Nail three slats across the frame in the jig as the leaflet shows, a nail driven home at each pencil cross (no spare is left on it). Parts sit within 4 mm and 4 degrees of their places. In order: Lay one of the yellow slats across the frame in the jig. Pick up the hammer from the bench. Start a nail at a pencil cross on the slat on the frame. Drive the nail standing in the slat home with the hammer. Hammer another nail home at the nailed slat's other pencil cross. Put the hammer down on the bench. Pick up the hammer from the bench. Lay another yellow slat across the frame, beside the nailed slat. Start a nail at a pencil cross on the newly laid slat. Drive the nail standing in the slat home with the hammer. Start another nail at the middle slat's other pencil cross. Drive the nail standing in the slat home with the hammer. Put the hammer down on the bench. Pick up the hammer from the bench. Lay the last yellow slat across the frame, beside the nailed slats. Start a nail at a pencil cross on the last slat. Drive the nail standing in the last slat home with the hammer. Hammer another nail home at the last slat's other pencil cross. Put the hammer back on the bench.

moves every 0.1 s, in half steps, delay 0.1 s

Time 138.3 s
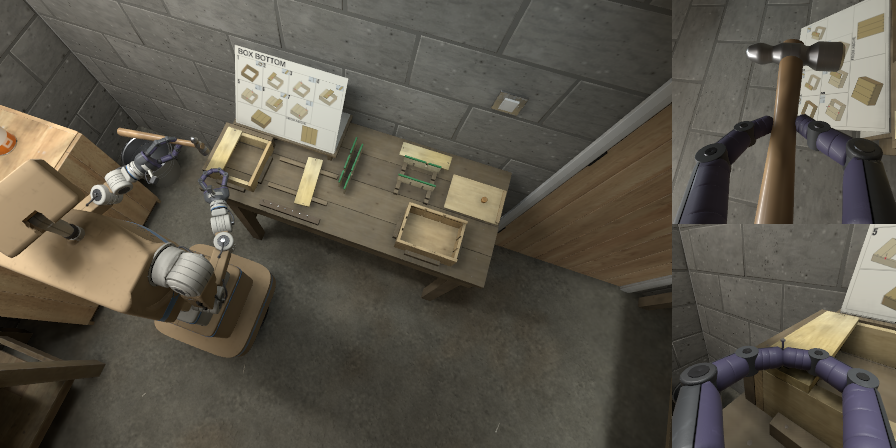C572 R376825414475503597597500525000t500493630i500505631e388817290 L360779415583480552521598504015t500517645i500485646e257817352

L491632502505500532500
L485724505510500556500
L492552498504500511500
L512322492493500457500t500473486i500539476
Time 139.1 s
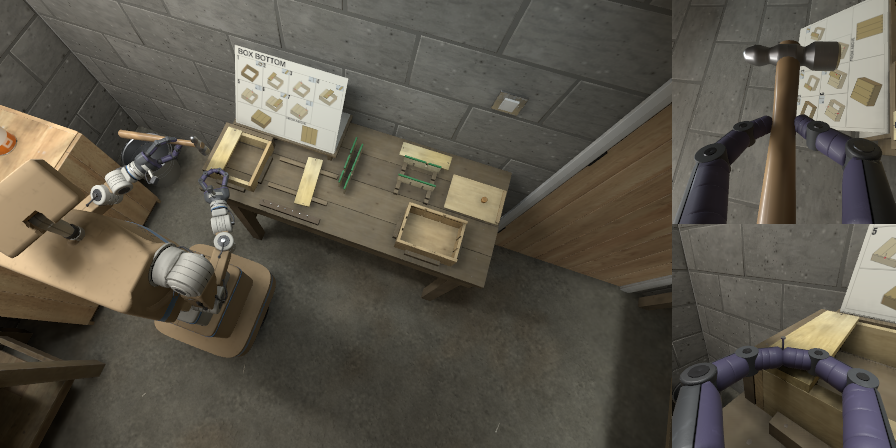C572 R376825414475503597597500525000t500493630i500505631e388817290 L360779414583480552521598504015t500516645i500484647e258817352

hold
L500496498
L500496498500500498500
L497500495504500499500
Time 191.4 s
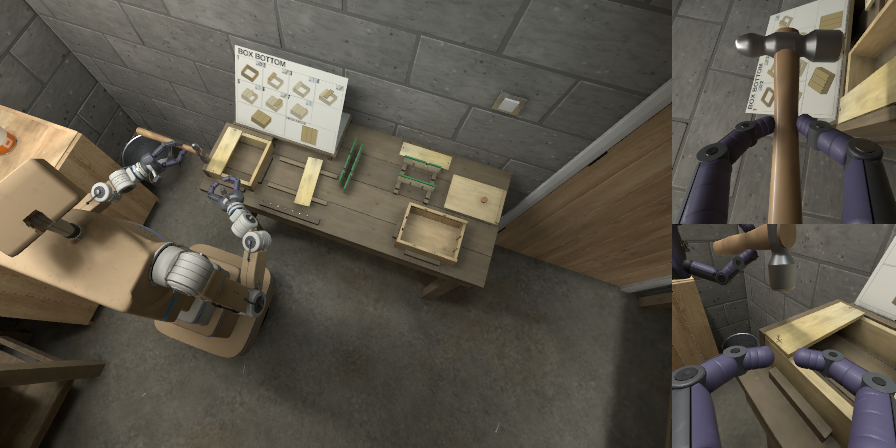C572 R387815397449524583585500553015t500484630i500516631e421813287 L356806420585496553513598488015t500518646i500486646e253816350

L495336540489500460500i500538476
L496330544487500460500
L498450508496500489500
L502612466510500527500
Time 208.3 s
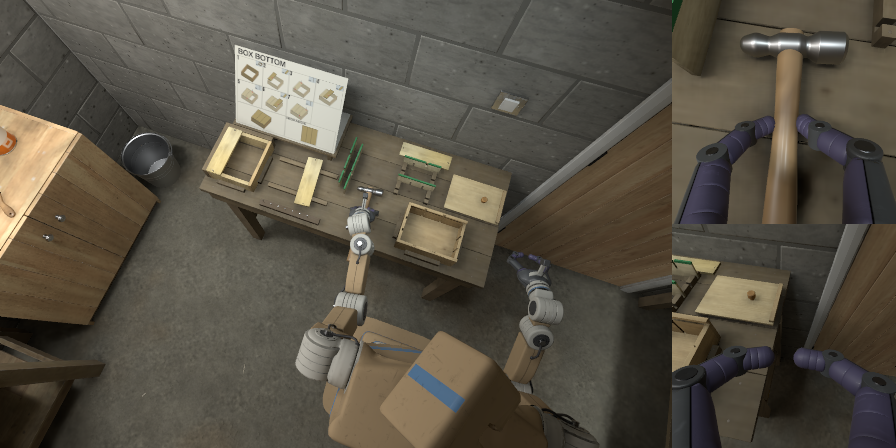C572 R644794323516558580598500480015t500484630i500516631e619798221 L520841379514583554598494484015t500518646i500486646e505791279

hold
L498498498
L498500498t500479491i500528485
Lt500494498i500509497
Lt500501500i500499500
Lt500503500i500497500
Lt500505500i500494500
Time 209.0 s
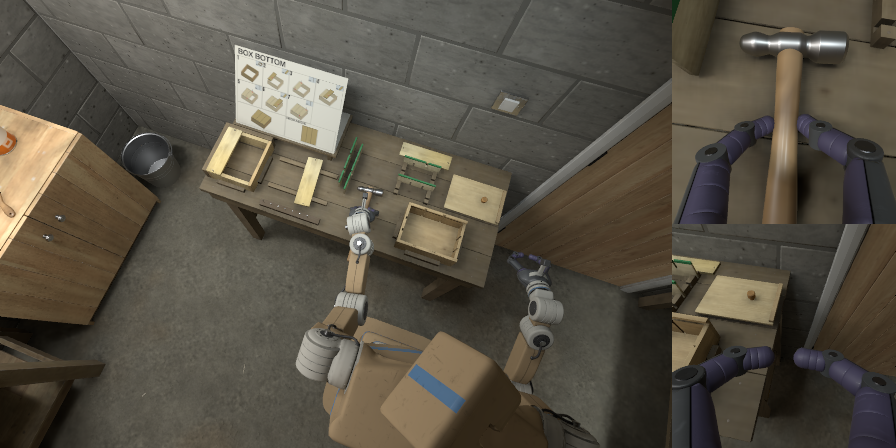C572 R644795323516558580598500480015t500484630i500516631e619798221 L520841379514583554598494483018t500519646i500485646e505791279

Lt500511500i500487500
Lt500510500
Lt500504500i500492500
L498496498i500497500
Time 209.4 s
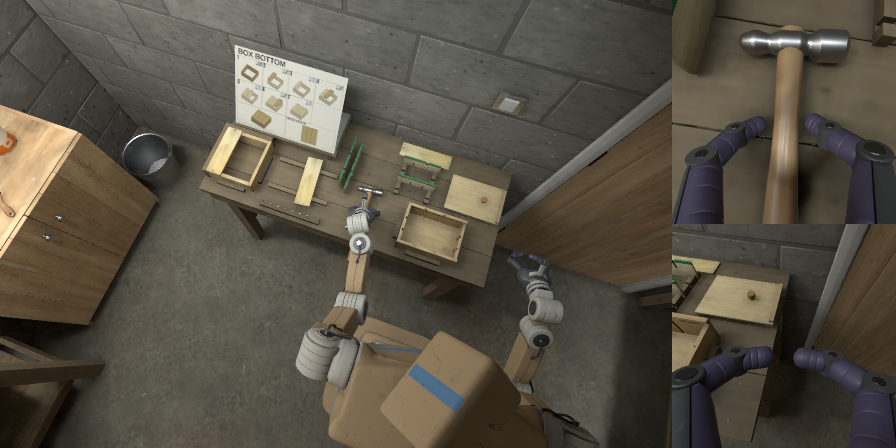C572 R644795323516558580598500480015t500484630i500516631e619798221 L520841379514583554598494484038t500529646i500475647e505791280

hold
hold
hold
L502496500508510502500
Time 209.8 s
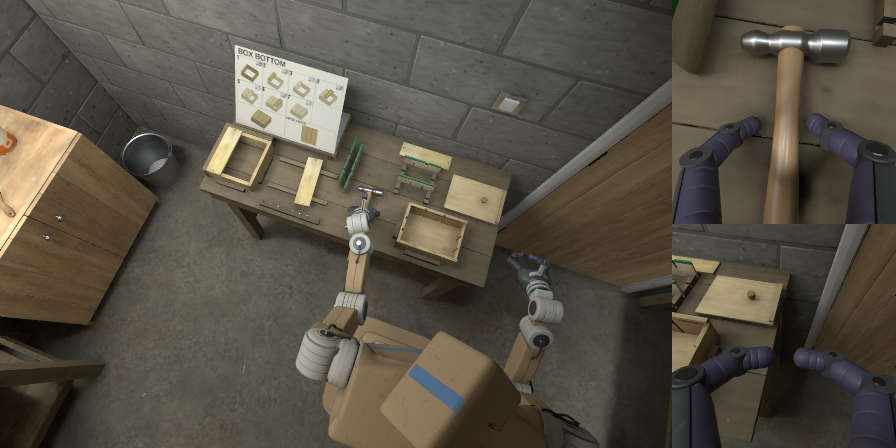C572 R644795323516558580598500480015t500484630i500516631e619798221 L520841379514583554598494484040t500529646i500472647e505791279

L504494501518520502500
L506492501522522503500
L506492501520522503500
L504494501512514501500
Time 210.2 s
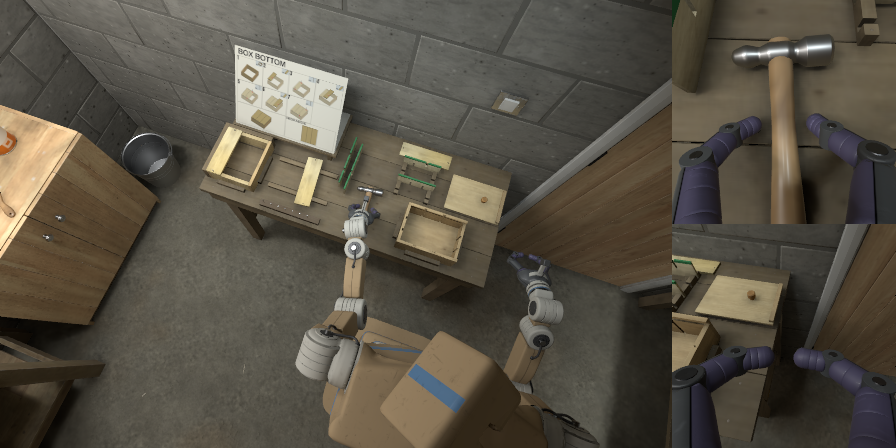C572 R644794323516558580598500480015t500484630i500516631e619798221 L521840380520577561595499470040t500529646i500472647e505793276

hold
hold
hold
L500498498
hold
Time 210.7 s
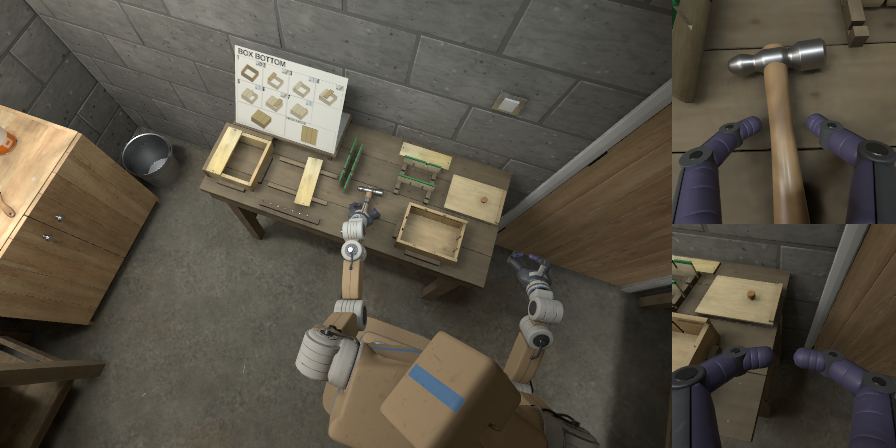C572 R644794323516558580598500480015t500484630i500516631e619798221 L522840380523575563594500466040t500529646i500472647e505793275

L498500498
L498500498
L498500498
L500500498
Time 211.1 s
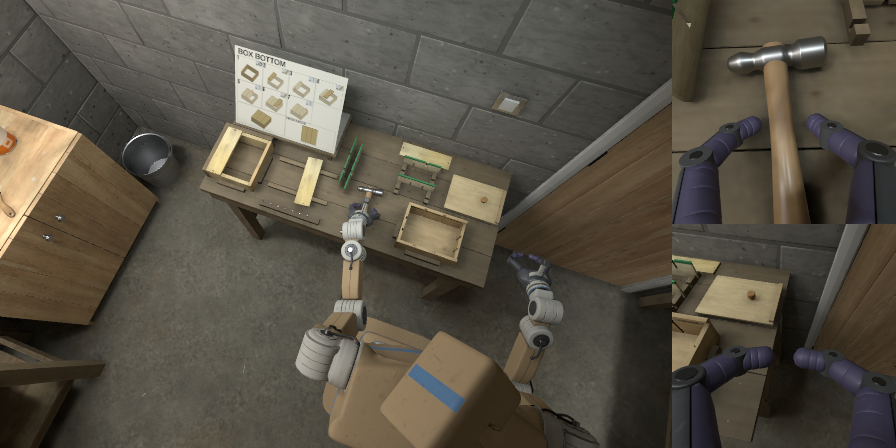C572 R644795323516558580598500480015t500484630i500516631e619798221 L522841380523575563594500466040t500529646i500472647e505793275

hold
L500498498
L500500498
hold
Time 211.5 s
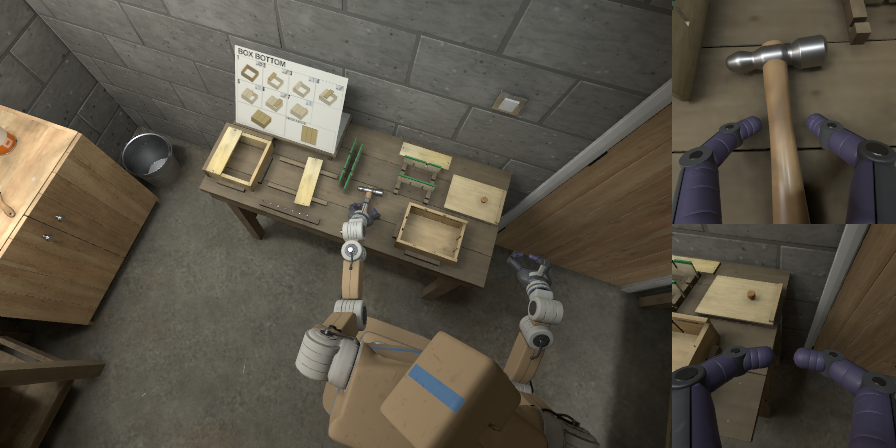C572 R644795323516558580598500480015t500484630i500516631e619798221 L522842380523575563594500466040t500529646i500472647e505793275

L498500500
hold
L498500498
hold
L500496498
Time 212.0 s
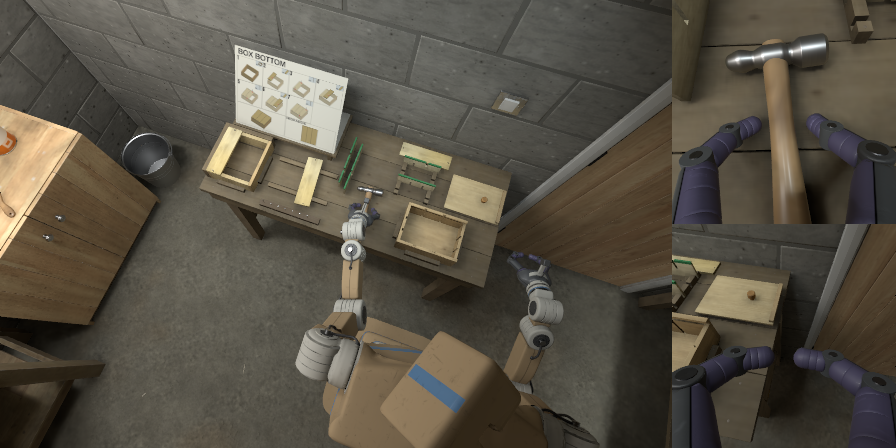C572 R644795323516558580598500480015t500484630i500516631e619798221 L522842380523575563594500466040t500529646i500472647e504793275

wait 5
Lt500499500i500501500
L499494496t500495500i500505500
L499490496
Lt500495500i500505500
Lt500495500i500505500
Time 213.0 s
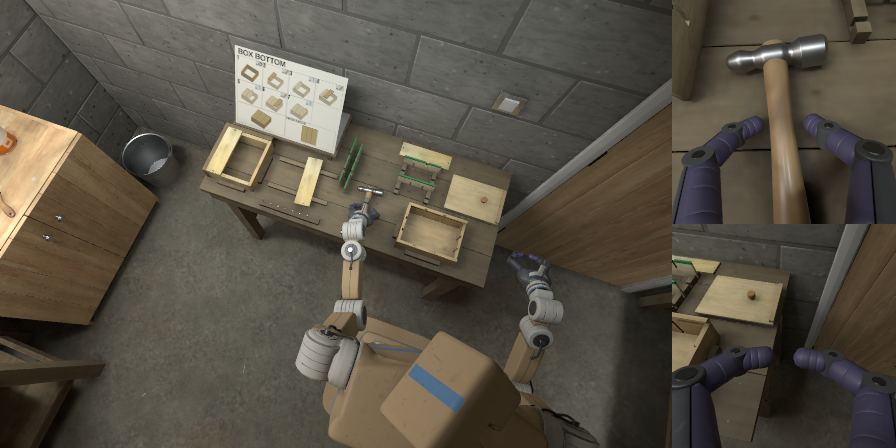C572 R644795323516558580598500480015t500484630i500516631e619798221 L521841380523575563594500466033t500525646i500475647e505793275

Lt500495500i500505500
Lt500495500i500505500
Lt500495500i500505500
Lt500495500i500499500
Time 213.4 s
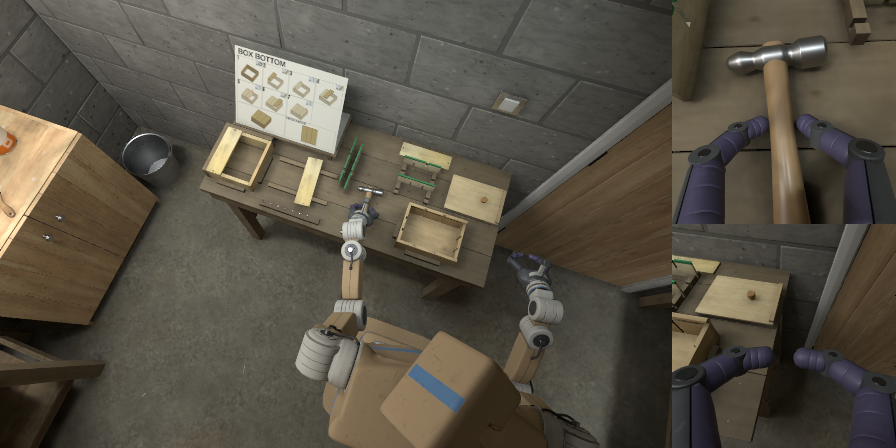C572 R644795323516558580598500480015t500484630i500516631e619798221 L521841380522575563594500466023t500519646i500480647e505793275

Lt500495500i500499500
Lt500495498i500510497
Lt500485493i500527489
Lt500476487i500540478
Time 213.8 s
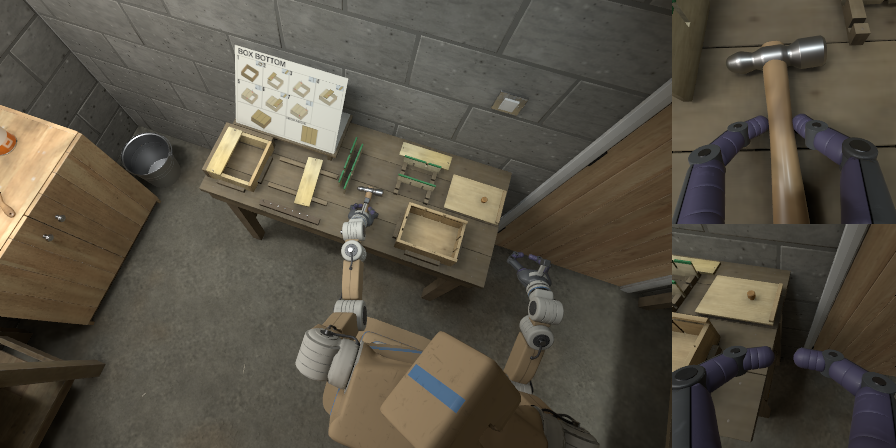C572 R644795323516558580598500480015t500484630i500516631e619798221 L522841380523575563594500466019t500515646i500479647e505793275

Lt500474485i500541475
Lt500473485i500541476
hold
L498496498502502500500
L500488498505502507500
L503472497508500520500
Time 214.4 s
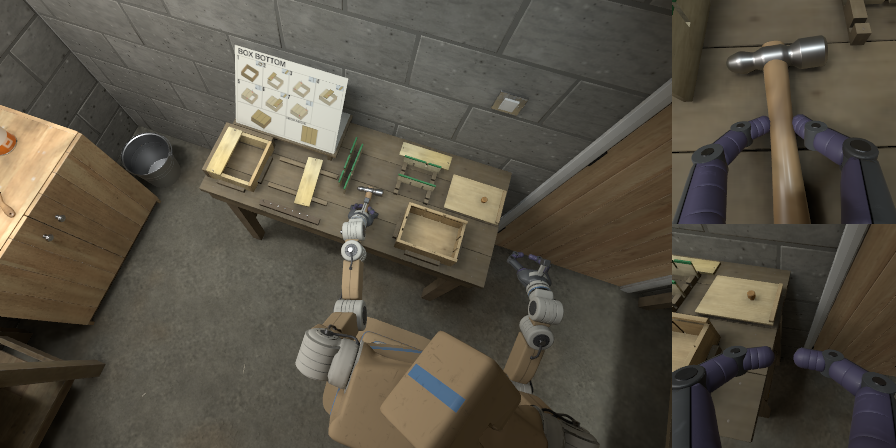C572 R644794323516558580598500480015t500484630i500516631e619798221 L522841380523574563594500466016t500514645i500482646e505793275

L507464495512500529500
L507470495513500534500
L507478495513500534500
L505480495513500534500
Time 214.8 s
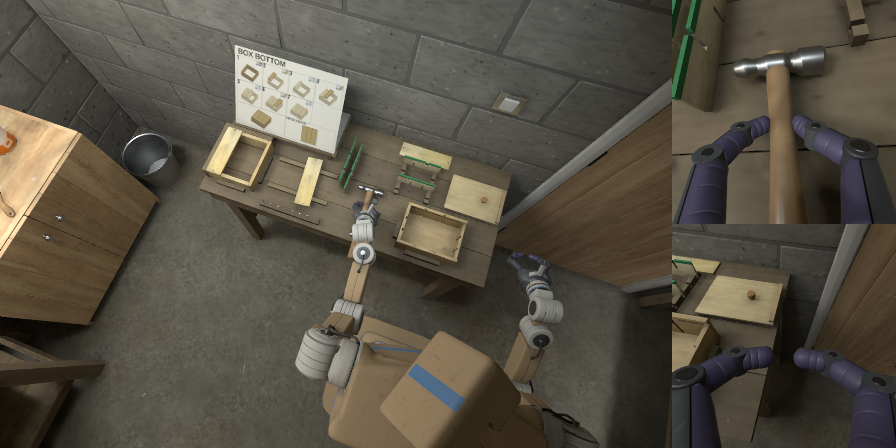C572 R644794323516558580598500480015t500484630i500516631e619798221 L522836380508573568592521466015t500514645i500482646e502794274

L503480495513502532500
L501482496515506532500
L501486496516510530500
L501486496514510530500
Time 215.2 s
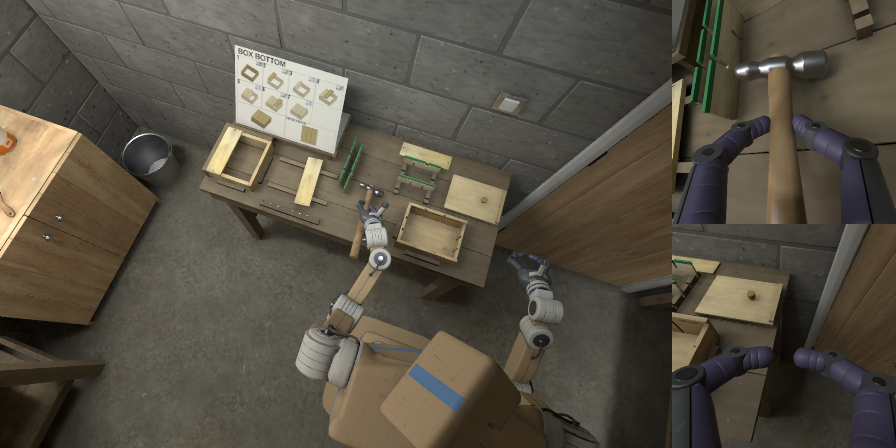C572 R644795323516558580598500480015t500484630i500516631e619798221 L523833379493566575583546467015t500514645i500482646e501794276

L501488496514512530500
L503488497516512530500
L501492496516512528500
L498492498517514526500
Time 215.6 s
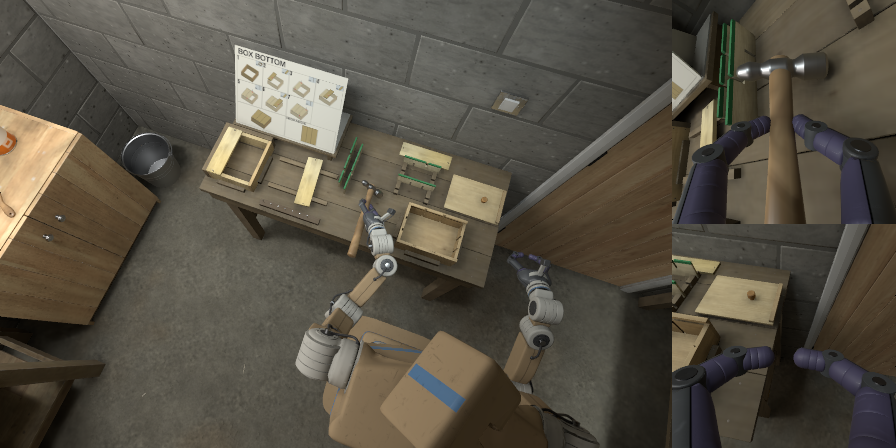C572 R644795323516558580598500480015t500484630i500516631e619798221 L523831379486555582567567467015t500514645i500482646e500794276

L495494497517516526500
L495494497517518524500e469506499
L495496497517520524500
L492496498517520522500
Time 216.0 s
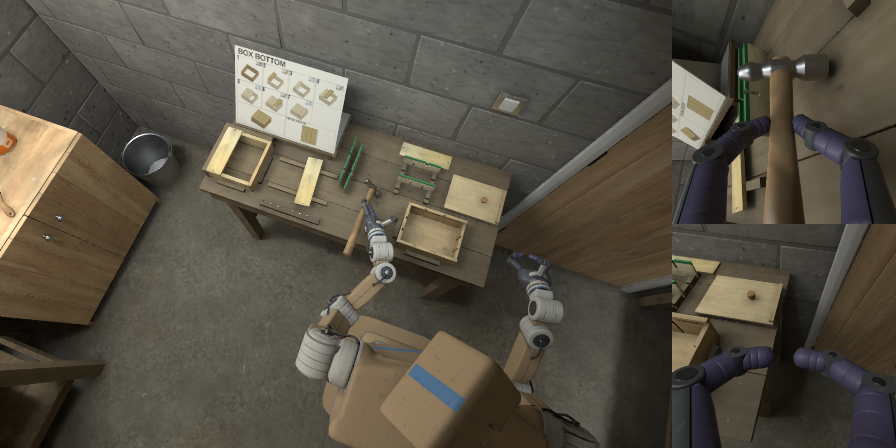C572 R644795323516558580598500480015t500484630i500516631e619798221 L522830379486542590548582469015t500514645i500482646e495795275

L492498500518520521500
L490498500520522521500
L490498500520522519500
L490498498520522519500
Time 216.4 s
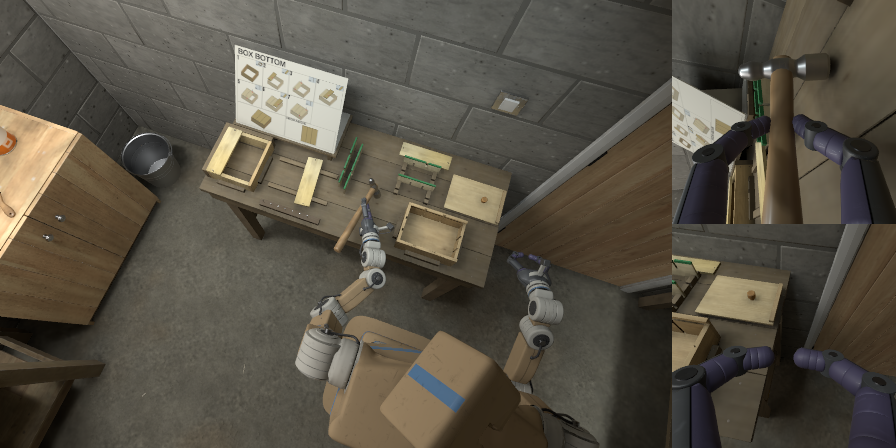C572 R644795323516558580598500480015t500484630i500516631e619798221 L520831380497526596526594476015t500514645i500482646e485796274

L492490498521522517500
L492474500523522518500
L496458501521524515500
L498446498520524513500
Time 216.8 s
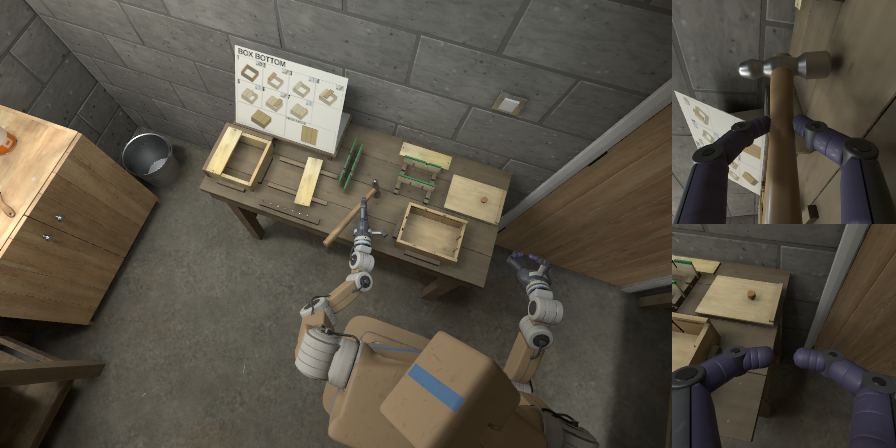C572 R644795323516558580598500480015t500484630i500516631e619798221 L519829380508513599511598486015t500514645i500483646e479796274

L501428496515526507500
L507406495508530502500
L518398486502530498500e413456523
L533404471502530498500
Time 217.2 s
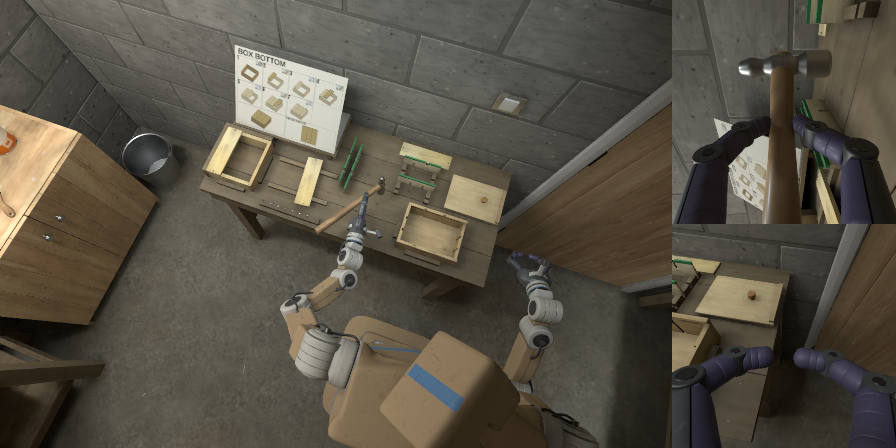C572 R644794323516558580598500480015t500484630i500516631e619798221 L520814380528505596503600494015t500515645i500483646e463792276

L549416456504528501500
L560430444506526499500
L565438439506524499500
L566442437506522499500
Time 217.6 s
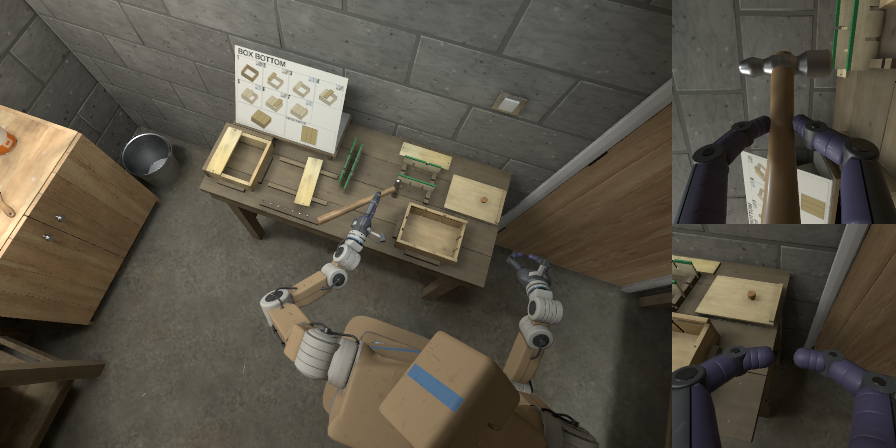C572 R644794323516558580598500480015t500484630i500516631e619798221 L530797371547504588501600495015t500514645i500482646e452785279

L568440438506522499500
L568442438506524499500
L568442438506524499500
L568442438504524499500e507494522
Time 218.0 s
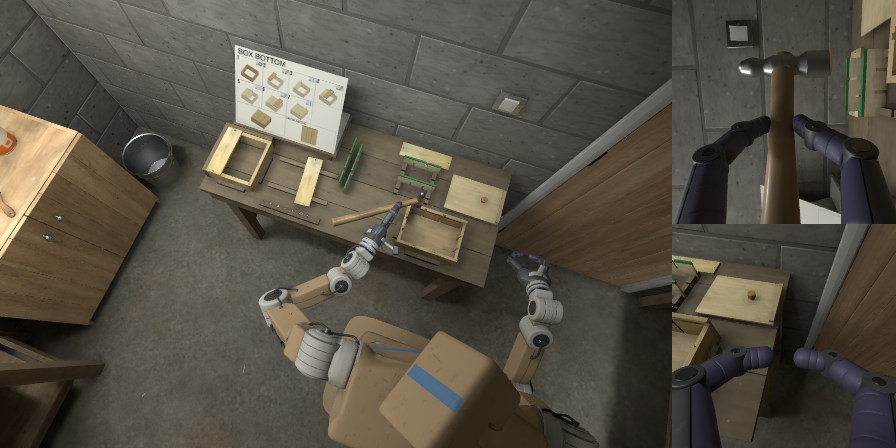C572 R644794323516558580598500480015t500484630i500516631e619798221 L545785358561502579500600498015t500514645i500482646e451784279

L550454452504518499500
L524476477
L506492493
L500494498500502498500
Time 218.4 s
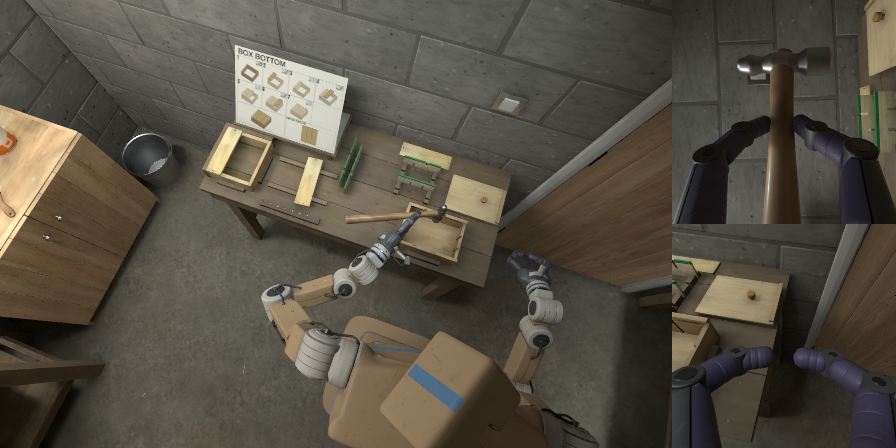C572 R644795323516558580598500480015t500484630i500516631e619798221 L556777348570500571499600500015t500514645i500482646e453784282

hold
hold
B500501500
B500504500
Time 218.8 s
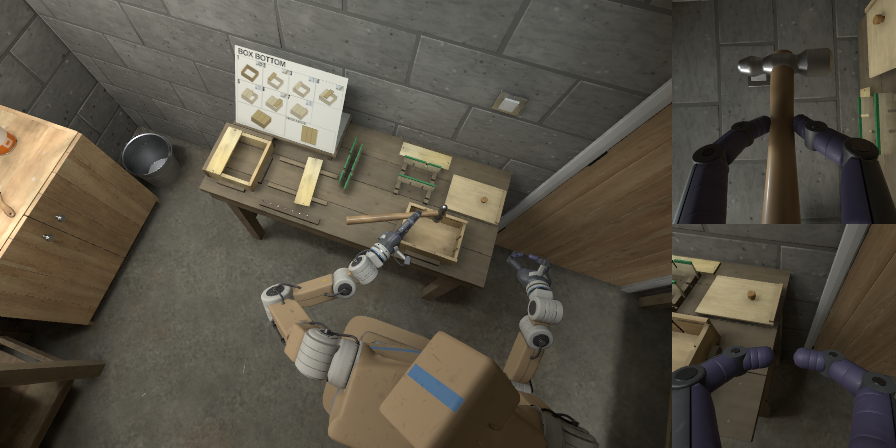C572 R644794323516558580598500480015t500484630i500516631e619798221 L556777349571500571500600500015t500514645i500482646e452783283

L498496498 B501509500
B501515500
B501520500
B502525500
